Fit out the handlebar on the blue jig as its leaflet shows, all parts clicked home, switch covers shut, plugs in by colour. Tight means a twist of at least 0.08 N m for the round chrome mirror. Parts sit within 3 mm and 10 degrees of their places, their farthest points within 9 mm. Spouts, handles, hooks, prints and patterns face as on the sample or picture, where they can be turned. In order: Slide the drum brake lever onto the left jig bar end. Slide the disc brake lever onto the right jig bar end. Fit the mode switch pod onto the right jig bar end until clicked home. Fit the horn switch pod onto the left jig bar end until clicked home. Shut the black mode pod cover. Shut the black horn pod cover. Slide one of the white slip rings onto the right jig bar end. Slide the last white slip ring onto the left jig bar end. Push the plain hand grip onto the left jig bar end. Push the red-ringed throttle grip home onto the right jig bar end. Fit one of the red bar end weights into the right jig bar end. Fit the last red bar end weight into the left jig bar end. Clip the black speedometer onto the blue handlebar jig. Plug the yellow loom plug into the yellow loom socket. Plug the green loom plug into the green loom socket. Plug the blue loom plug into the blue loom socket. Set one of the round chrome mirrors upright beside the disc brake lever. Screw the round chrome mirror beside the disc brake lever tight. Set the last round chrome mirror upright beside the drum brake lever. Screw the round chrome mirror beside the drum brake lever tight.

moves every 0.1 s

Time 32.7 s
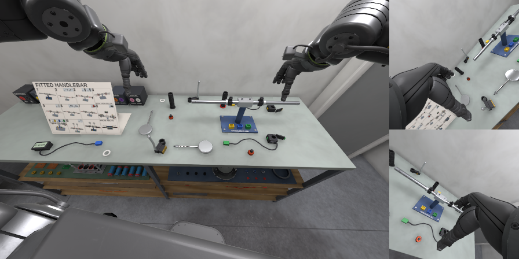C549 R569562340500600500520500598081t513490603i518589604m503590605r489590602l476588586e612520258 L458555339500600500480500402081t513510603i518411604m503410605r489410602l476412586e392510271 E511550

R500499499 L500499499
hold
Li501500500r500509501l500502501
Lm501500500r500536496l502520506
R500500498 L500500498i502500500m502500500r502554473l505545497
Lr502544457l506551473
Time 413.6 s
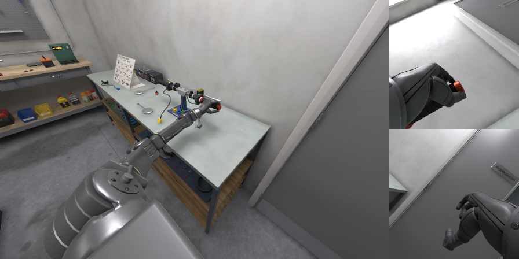C539 R628581257531577556538436567032t512509591i513569591m505536562r492534555l482532550e595545145 L536599414587532537474594478014t520478604i513442605m505462552r492464547l482465543e451601333 E543540

hold
L498499500500500500500
hold
hold
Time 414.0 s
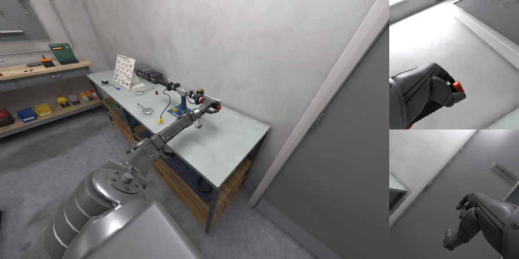C539 R628581257531577556538436567032t512509591i513569591m505536562r492534555l482532550e595545145 L536599414587533536474594478013t519478604i512442605m505462552r492464547l482465543e451601333 E543540

hold
L499499500500500500500
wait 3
L499499499
hold
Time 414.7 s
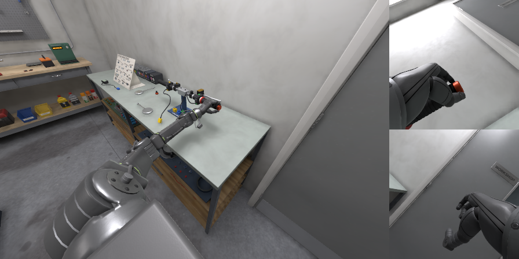C539 R628581257531577556538436567032t512509591i513569591m505536562r492534555l482532550e596545145 L536599413587533536473594478013t518478604i512442605m505462552r492464547l482465543e451601333 E543540

hold
L499499500
hold
Lt501477492i505526491
Lt499500500i500501500
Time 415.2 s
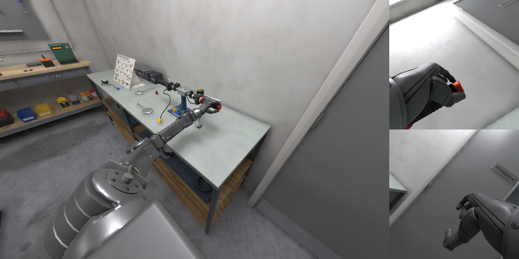C539 R628581257531577556538436567032t512509591i513569591m505536562r492534555l482532550e596545144 L536599414587533537474594478014t520479604i518442606m505462552r492464547l482465543e451601333 E543540

Lt500501500i499499500
Lt497501500i495498500
Lt499501500i499498500
Lt499501499i498498499
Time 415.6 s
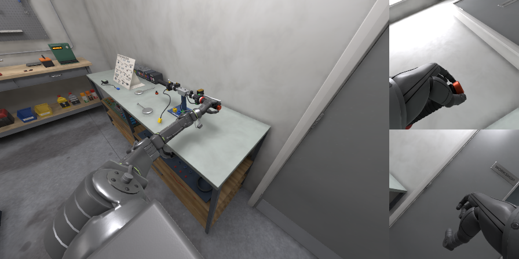C539 R628581257531577556538436567032t512509591i513569591m505536562r492534555l482532550e596545145 L536599414587533536474594478018t518481604i514439606m505462552r492464547l482465543e451601333 E543540

Lt497509499i498493499m500501504r500500502l500500502
Lt496511500i499491500m500500505r500501503l500501502
Lt496508500i500494500m500500505r500502504l500502505
Lm500500505r500501505l500501503
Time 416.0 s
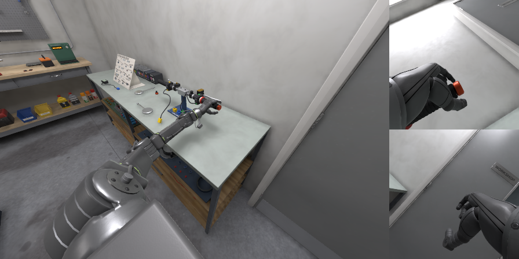C539 R628581257531577556538436567032t512509591i513569591m505536562r492534555l482532550e596545144 L536599413587533536474594478032t514491604i512431605m505462558r492466551l482467546e452601333 E543540

Lm500501504
Lt499500501m500501504r500499503l501500501
Lm500500502r500500502l501500501
Lm500500502l500500501
Lm500500502l500500501
Ll500500501
Ll500500501
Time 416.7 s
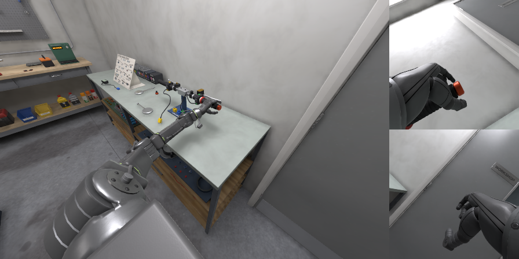C539 R628581257532577556538436567032t512509591i513569591m505536562r492534555l482532550e596545145 L536599413587533537474594478031t513491605i512431605m505464562r492466555l482467549e452601333 E543540

Ll500500501
L493497497499499499500m499500502
L480491492
L470487488m500500501
L467486486m500500499
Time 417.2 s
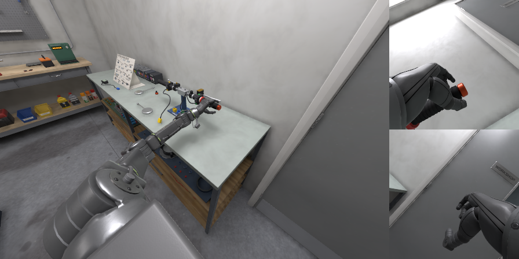C540 R628581257531577556538436567032t512509591i513569591m505536562r492534555l482532550e595545144 L531597412587533537475594477031t513491605i512431605m505464564r492466555l482467550e445601331 E543540

L474489488
L485493493500500500500m500500499
L494497497
hold
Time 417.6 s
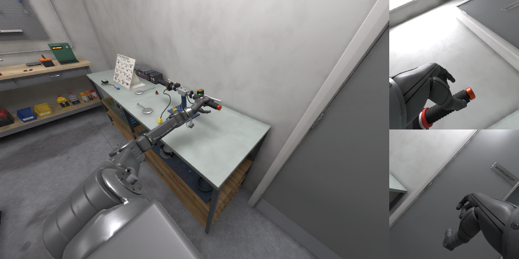C539 R628581257532577556538436567032t512509591i513569591m505536562r492534555l482532550e596545145 L525595409587533537475594477031t513491605i512431605m505464563r492466555l482467550e438600329 E543540

hold
hold
hold
hold
L494494502496496499500t499501500i500499500
